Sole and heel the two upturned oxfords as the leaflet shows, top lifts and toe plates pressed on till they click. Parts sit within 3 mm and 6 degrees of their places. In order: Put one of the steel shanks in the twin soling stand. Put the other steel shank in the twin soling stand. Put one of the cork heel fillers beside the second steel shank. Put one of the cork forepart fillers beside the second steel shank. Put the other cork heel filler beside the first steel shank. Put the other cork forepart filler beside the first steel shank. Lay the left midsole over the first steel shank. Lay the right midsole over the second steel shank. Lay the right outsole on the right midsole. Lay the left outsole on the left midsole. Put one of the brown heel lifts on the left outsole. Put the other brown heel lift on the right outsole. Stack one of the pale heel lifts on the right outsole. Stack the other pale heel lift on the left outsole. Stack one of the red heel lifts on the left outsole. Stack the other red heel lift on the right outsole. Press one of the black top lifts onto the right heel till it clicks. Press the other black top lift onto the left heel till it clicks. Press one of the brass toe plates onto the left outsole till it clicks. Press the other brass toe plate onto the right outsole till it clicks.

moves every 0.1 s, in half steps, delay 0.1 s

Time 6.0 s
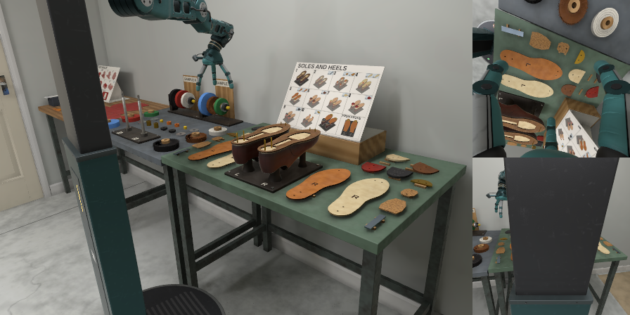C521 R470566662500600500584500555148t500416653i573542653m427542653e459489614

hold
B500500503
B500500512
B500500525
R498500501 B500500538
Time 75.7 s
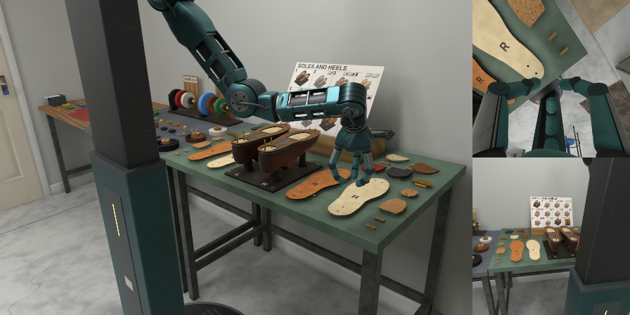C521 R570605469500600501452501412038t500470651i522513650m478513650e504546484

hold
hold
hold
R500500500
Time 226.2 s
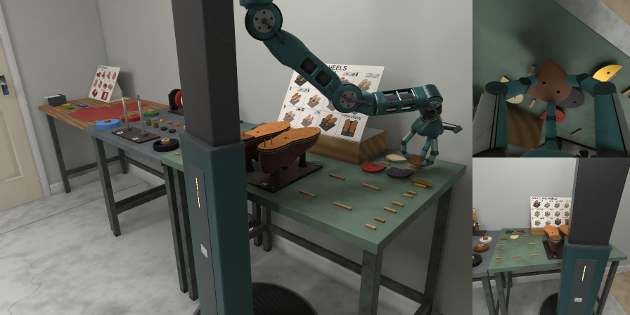C521 R650622550491599511426501433056t500465652i532518652m468519652e574560531

B450499512
B445499513
B440499512
B436499514
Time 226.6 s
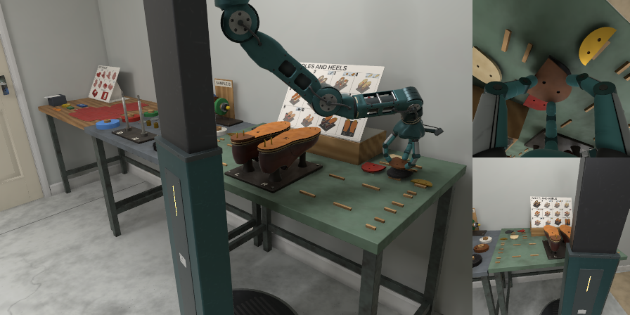C521 R633622546491599511428501430056t500465652i532518652m468519652e559560525

B432499515
B429499516
B427499516
B427499516
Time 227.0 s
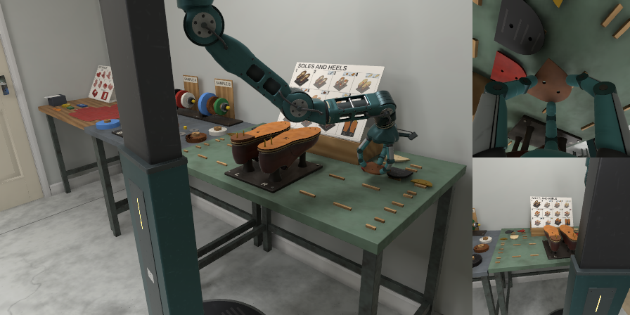C521 R604622535490599510432501427056t500465652i532518652m468519652e529560509

B426499517
B426499517
B426499517
B428499516
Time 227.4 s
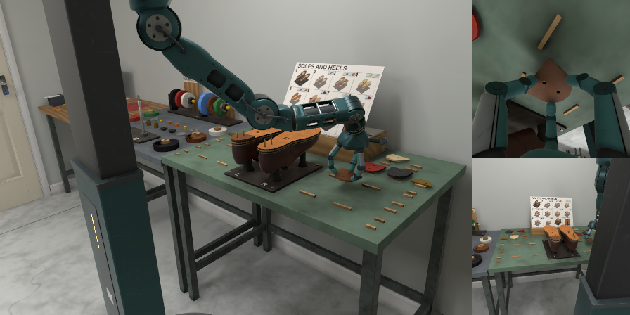C521 R580622526490599510435501424056t500465652i532518652m468519652e509560498

B431499516
B434499515
B437499514
B441499513
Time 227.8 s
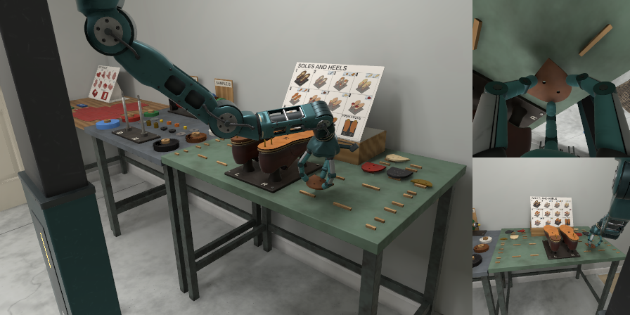C521 R551621512490599509439501421056t500465652i532518652m468519652e479560479

B446499512
B452499510
B458499508
B465500507
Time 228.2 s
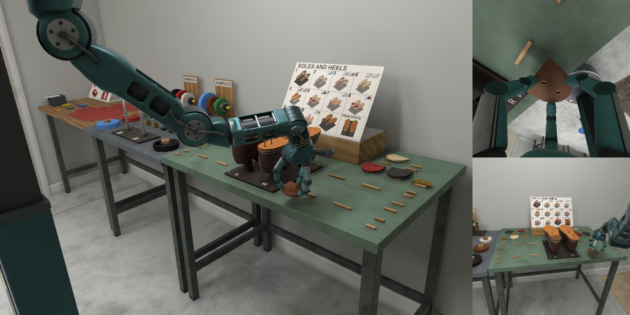C521 R532621503489599509442501418056t500465652i532518652m468519652e463560468

B471500506
B478500505
B485500504
B492500502
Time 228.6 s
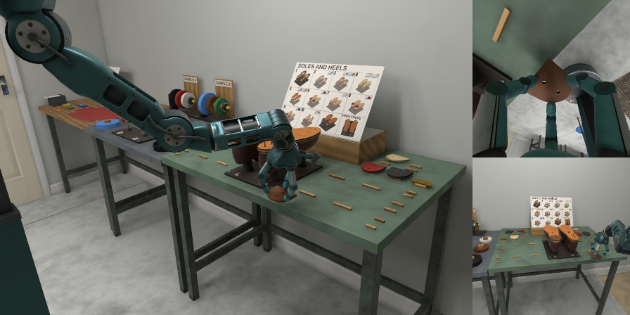C521 R523621497489599509444501417056t500465652i532518652m468519652e455560462

hold
hold
hold
hold
